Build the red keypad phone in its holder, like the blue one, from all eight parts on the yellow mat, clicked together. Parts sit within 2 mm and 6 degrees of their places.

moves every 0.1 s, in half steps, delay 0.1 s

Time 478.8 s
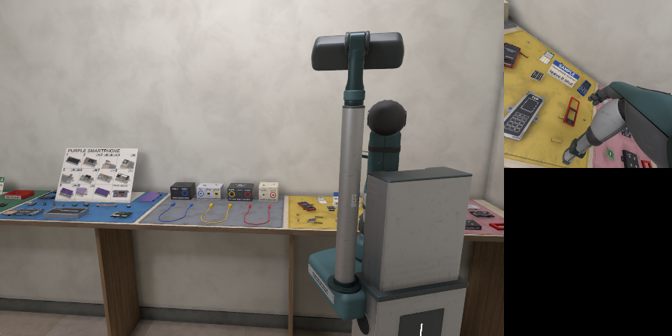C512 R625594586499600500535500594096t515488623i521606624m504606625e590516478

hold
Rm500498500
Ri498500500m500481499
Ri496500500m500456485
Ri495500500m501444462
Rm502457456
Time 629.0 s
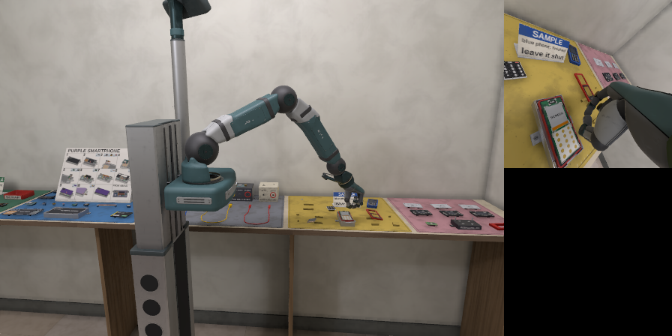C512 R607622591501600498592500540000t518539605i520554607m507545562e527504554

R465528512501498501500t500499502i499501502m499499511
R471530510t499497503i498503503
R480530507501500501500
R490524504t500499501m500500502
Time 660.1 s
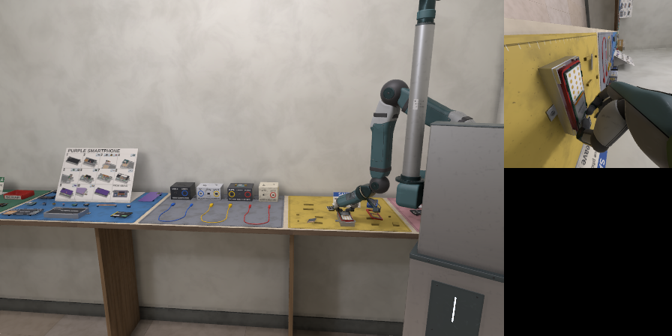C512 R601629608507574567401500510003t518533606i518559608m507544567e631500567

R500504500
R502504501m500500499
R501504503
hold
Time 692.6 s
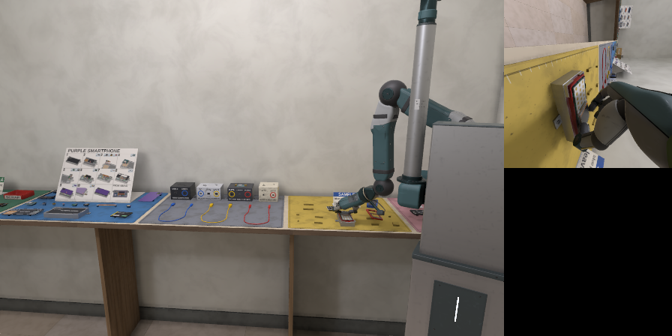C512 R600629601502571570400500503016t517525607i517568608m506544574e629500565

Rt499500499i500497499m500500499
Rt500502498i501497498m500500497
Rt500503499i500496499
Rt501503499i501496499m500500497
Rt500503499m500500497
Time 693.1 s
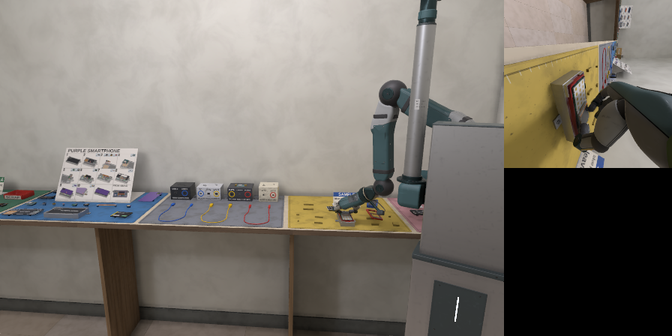C512 R600629601502571570400500503017t517524606i517567607m506544572e629500565

Rm500500497
Rm500500497
hold
Rm500500497
hold
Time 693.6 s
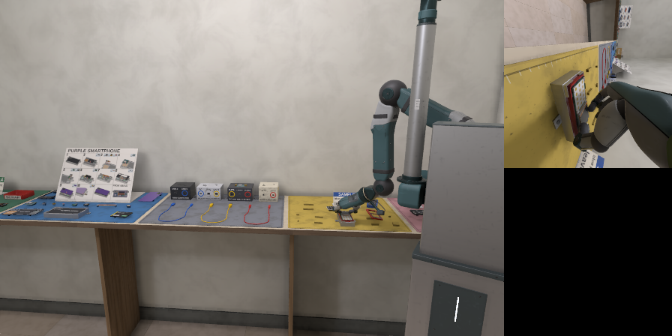C512 R600629601502571570400500503016t517524607i517568608m506544567e629500565

hold
Rm500501498
R500498500
hold
R500498500498500499500
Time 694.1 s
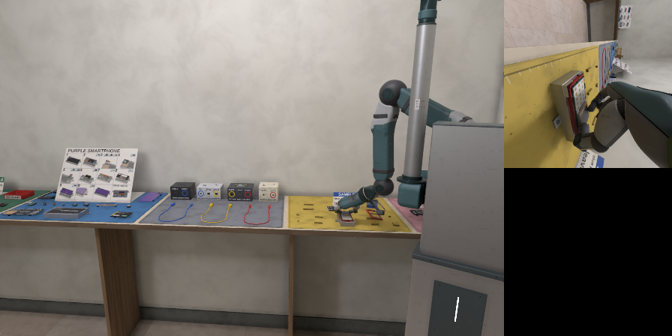C512 R600629601502571570400500503017t517525607i518568608m506545564e629500565

R500498500496502499500
R500498500496502501500
R500498500496504501500
R500500500496504501500
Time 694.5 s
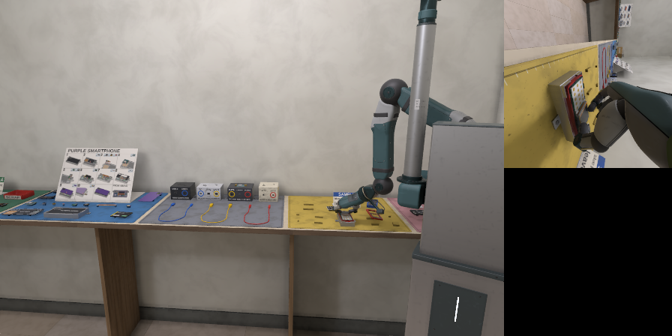C512 R600629601503573568400500504017t517525607i518568608m506545564e630499565

R500500500496504501500
R500498500494504500500
R500498500494504500500
R500500500494504500500
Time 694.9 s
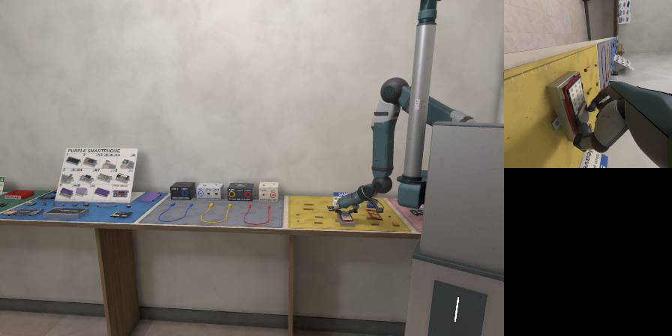C512 R600629601505576565400500507017t517525607i518568608m506545564e630498565

R500500500494504500500
R499500502494504500500
R500500500496504501500
R500502500
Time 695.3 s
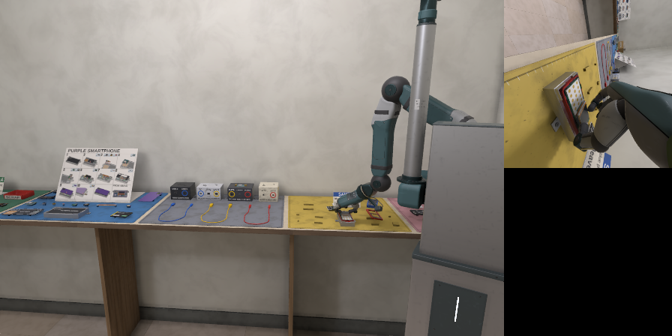C512 R600629601506579561400500510017t517525607i518568608m506545564e631497564

R500504500
R500502500
hold
hold
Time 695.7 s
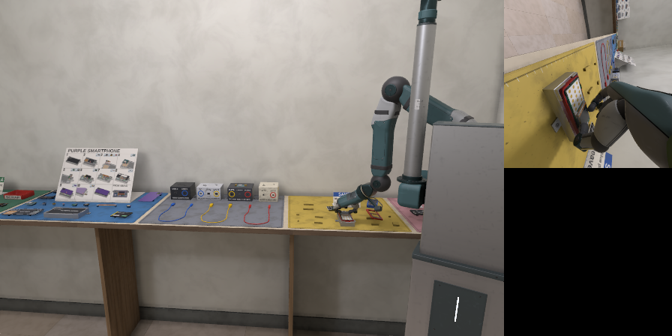C512 R600629601506579561401500510017t517525607i517568608m506545564e631497564

hold
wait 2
Rt500502499
Rt500501499i500498499
Rt500499500i500501500
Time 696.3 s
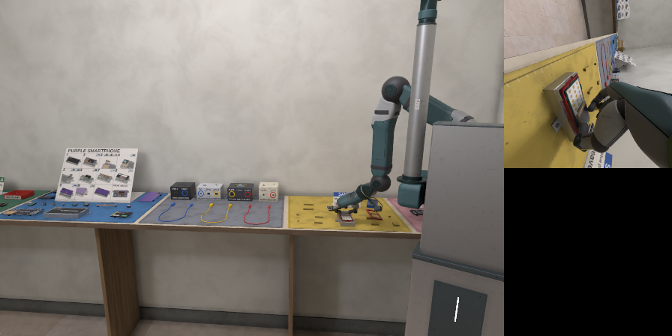C512 R600629601506579561401500510017t517524607i517568608m506545564e631497564

Rt500497500i500503500
Rt500495500i500505500
Ri499505500m500499503
Rt499498500m500499506
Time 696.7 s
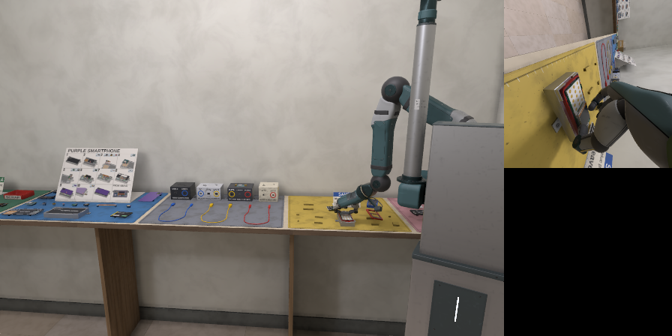C512 R600629601506579561401500510022t517521607i517571608m506545564e631497564

Rm500499507
Rm500500506
R500490500m500500504
R502476501497502501500m500500503
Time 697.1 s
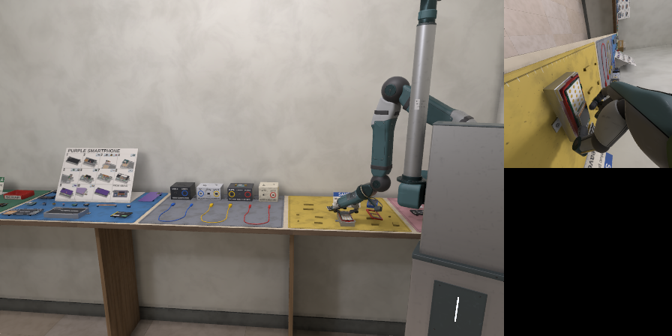C512 R600629601506579561401500510024t516520607i516573608m506544572e631497564

R504472501491510503500
R506482502483518507500
R508490503477524511500
R509494503477526511500
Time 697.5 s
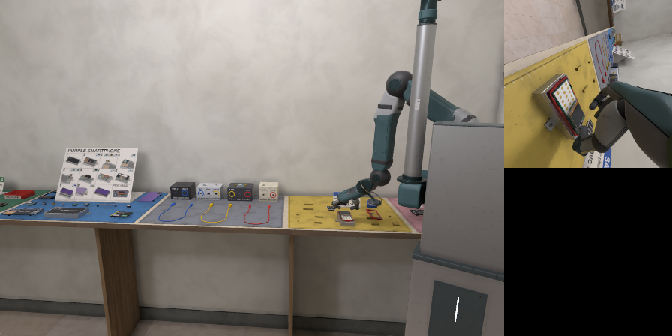C512 R601625601508584553402498519024t516520607i516573608m506543574e634492562

R509494503475528511500
R509494503475528513500
R509494505477530513500
R511494506477530511500
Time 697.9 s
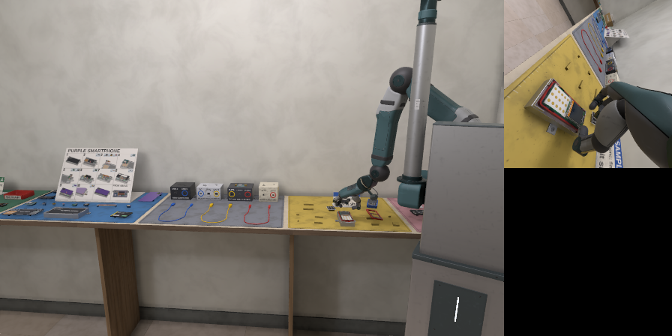C512 R603624601509593536408494539024t516520607i516573608m506543574e637489562

R511496504477530511500
R511494504477530511500
R509496503478530509500
R509496503478528509500
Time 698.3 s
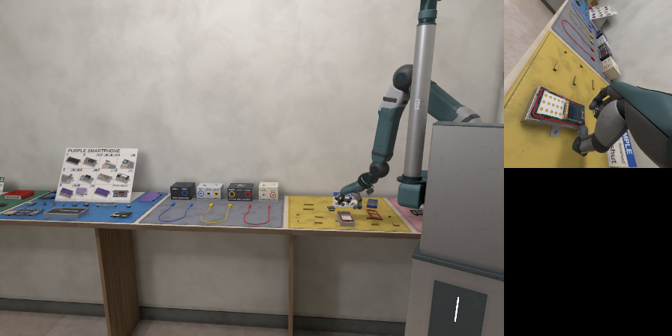C512 R605624601508598521417495556024t516520607i516573608m506543574e640487562

R509496503482526509500
R509496503485522508500
R508498503490518505500
R504500499492512504500
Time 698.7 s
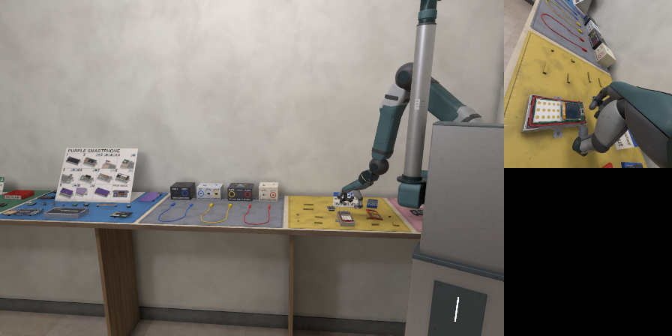C512 R606623601504600505431499572024t516520607i516573608m506543574e642486562

R502500501495506503500
R502498501
hold
R503500499500500500500
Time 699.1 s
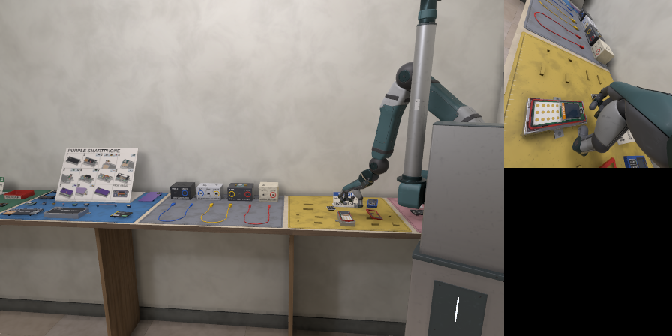C512 R607623601502600502434500575024t516520607i516573608m506543574e642485562

hold
R500500500
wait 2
Rt500502500i500498500
R496504499t502513500i502488500
R491508497499500502500
R485510495i501488500
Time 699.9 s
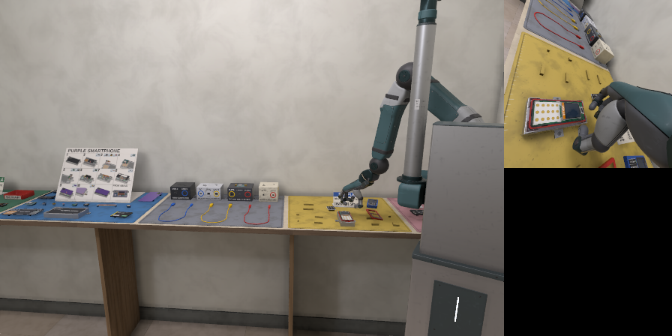C512 R607623601502600502434500575019t516523607i517570608m506543574e642485562

R483512494499500502500t500505499i500495499
R483512494497500501500i500496500
R485512495t500503500
R487508496499500502500t500499498i501492497m500500499
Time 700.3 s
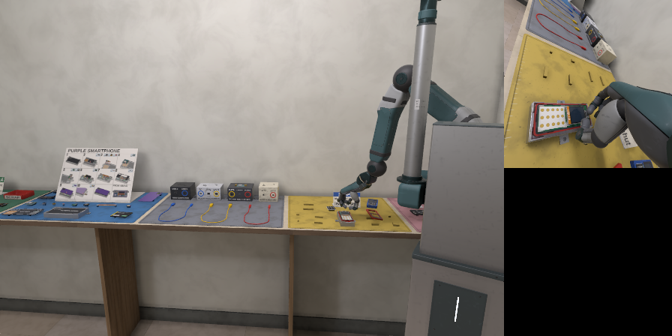C512 R603625600501600501434500575003t518534607i518560608m506543574e640488563

R489506496t500498500i500499500m500500501
R491506497t500503498i501495498m500500499
R492506497500500500500t501513494i502490494m500500497
Rt500502499i500499499m499500500
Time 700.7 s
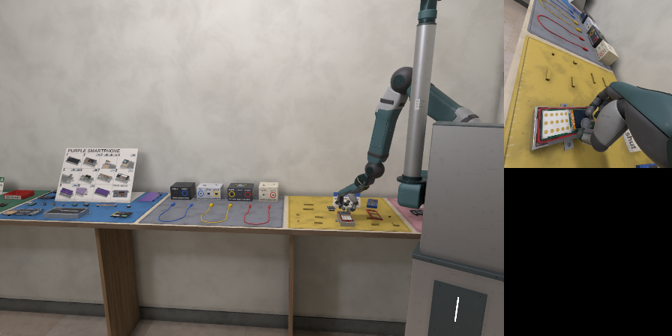C512 R601627599500600500434500575001t518534606i519556607m506543574e638489563

R501500498500500500500t500499502i499506502m500500501
hold
Rt500498502m500500501
R500500500t500504501i500496501
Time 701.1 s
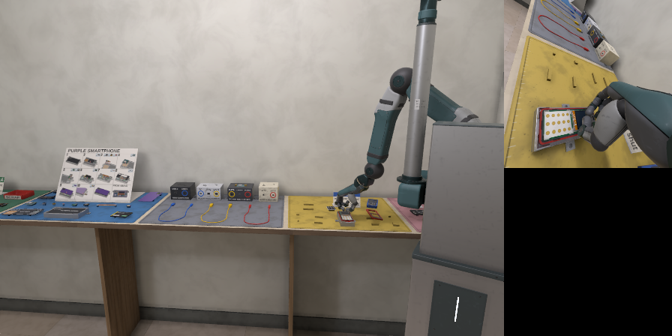C512 R601627599500600500434500575000t518537606i519557607m506543574e638490563

R500504500i500496501
R500508500t500505500i500495500
R500510500t500502500i500498500
R500510500t500505496i501494496m500500499
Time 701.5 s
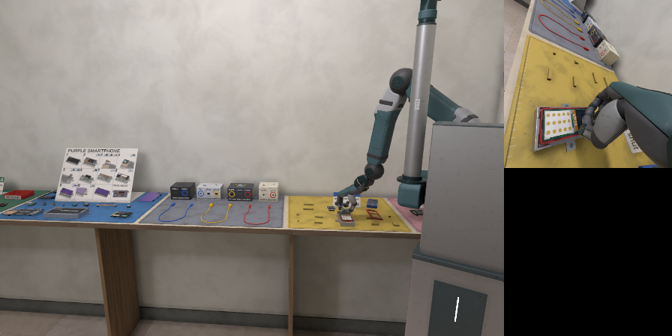C512 R601628599500600500434500575000t518540607i519554608m506543574e637490564

R500510500t502514490i503486490m500500497
R500508500t503517488i504483488m500500497
R500506500t502513492i503488493m500500497
R500506500t501508495i501492496m500500497
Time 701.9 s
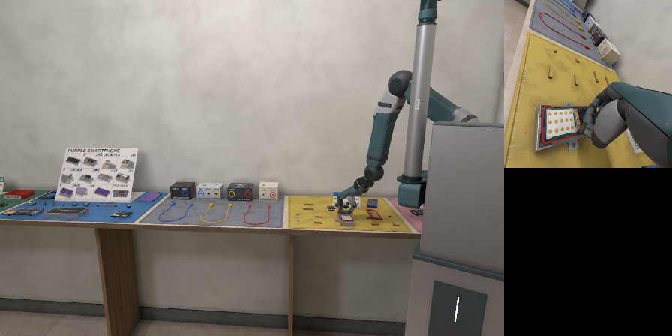C512 R600630599500600500434500575000t518542605i519552606m506543571e636492564

R500508500t503516489i503485490m500500497
R500512500t504523482i504479483m500500497
R502516501i502480484m500500497
R504522501i504479483m500500497
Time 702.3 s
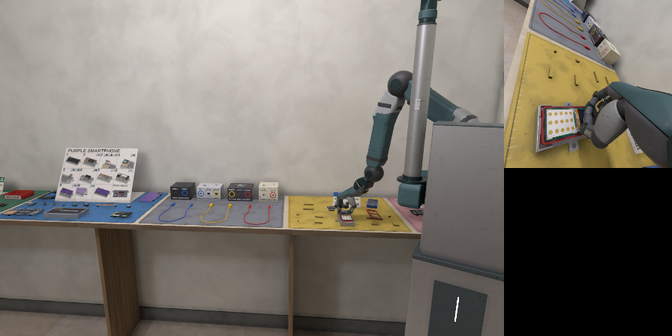C512 R600630599500600500434499575000t517542605i521551606m506543568e636492565

R504528501m500500497
R506536502
R505542504m500501498
R507548504
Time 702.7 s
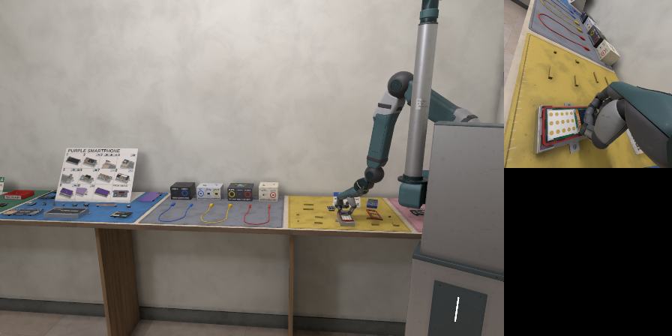C512 R600631599498600501434498575000t517542605i520551606m506543565e636493565

R508548503i504480485m500501499
Rm500501499
hold
Rt505524485
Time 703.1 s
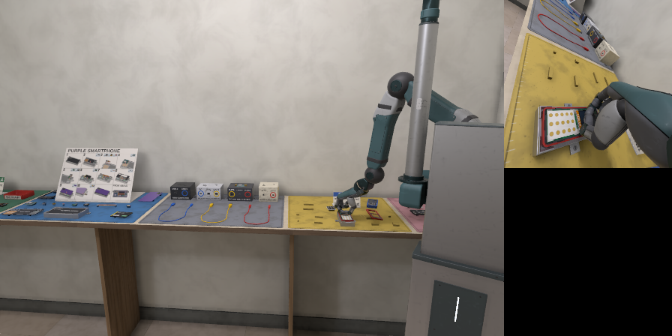C512 R600631600498600502434497575000t517541603i520551605m506545563e635494565

R508538501t501500503i499500503m500499512
R508526501
R508504501
R509482503
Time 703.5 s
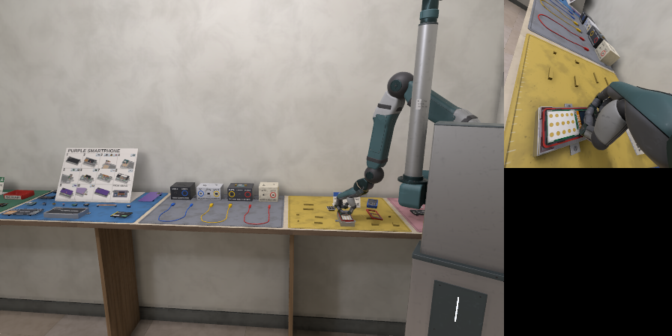C512 R599631599498600501434498575000t517541604i520551605m506543571e635493565

R516464514499500496500t501502501
R525452521504500495500t501505497i501495497m500500499
R525458521t502515490i503486490m500500497
R516476514t504523483i505479482
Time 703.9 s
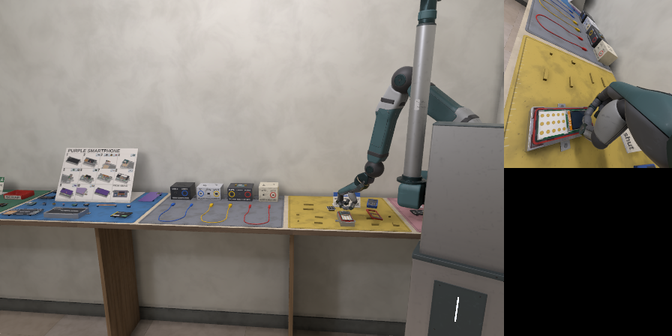C512 R602625601501600501434500575000t517541606i519552608m506544574e640488563

R508490507501500498500t505524481i506478481m500500497
Rt505524481m500500497
Rm500500497
R500500500t504522483i505480483m500500497
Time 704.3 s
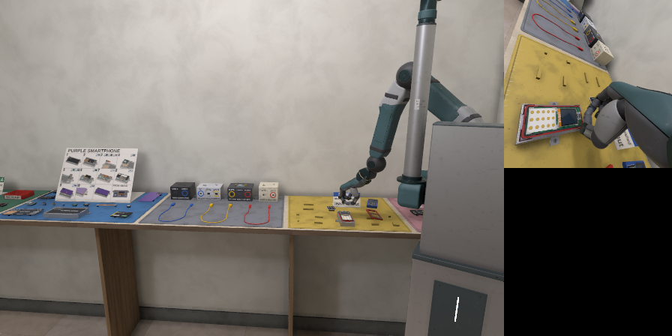C512 R604621603502600502434500575000t517542606i519551607m506544570e642485562

R502500501t503518486i504484487m500500497
R503498503t503514489i504487490m500500497
Rt502510492i503491493m500500497
Rt502505495i502495496m500500497
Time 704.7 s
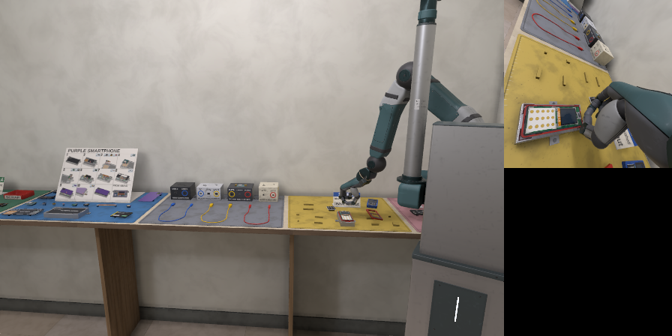C512 R605621603502600502434500575000t517541606i519551607m507544567e643485562

Rt501501498i501500499m500500497
Rt500499499i500502500m500500497
Rm500501500
Rt500499500m500500502
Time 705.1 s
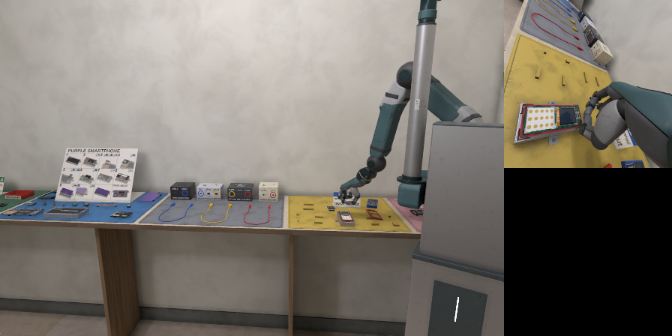C512 R605621603503600502434500575000t518540605i521552607m507544563e643485562

Rt500501499i500499499m500500504
Rt502511493i503490493m500500504
Rt504520486i505482486m500500502
Rt504522483i505481484m500500498
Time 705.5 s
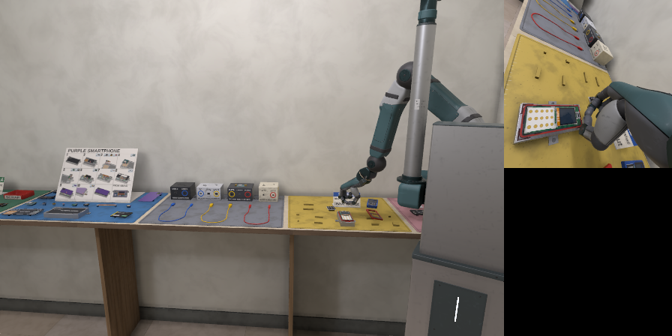C512 R605621604503600502434500575000t517540604i519551606m507544566e643485562

Rt504518487i505485488
R496508494t503514490i504488491m500500497
R487516487497500501500t502510493i503491494m500500497
R483524482497500503500t501506496i502495497
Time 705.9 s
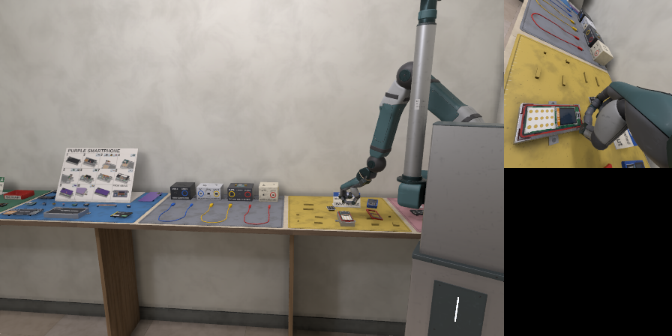C512 R604622603502600502434500575000t518541604i519551606m507544564e642485562

R481528481497500503500t500501498i501499499m500501497
R486530485499500504500t500497500i501503501
R491528490m500501501
R496524494m500500504
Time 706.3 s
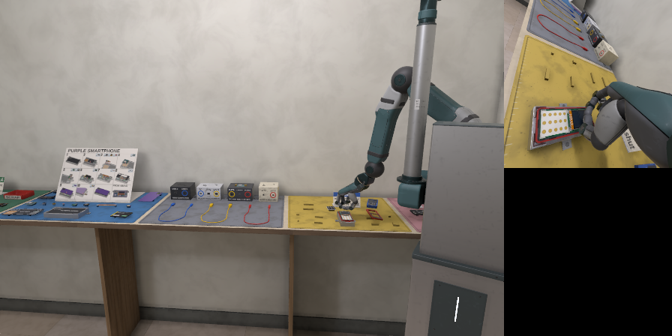C512 R601626600501600500434500575000t518540604i521551605m507545561e638489563

R499516497t501506497i501494497m500499505
R501512498t502517490i502485490m500499504
R500510500t504524483i503479483m500500501
R500512500t504520487i503483487m500500497
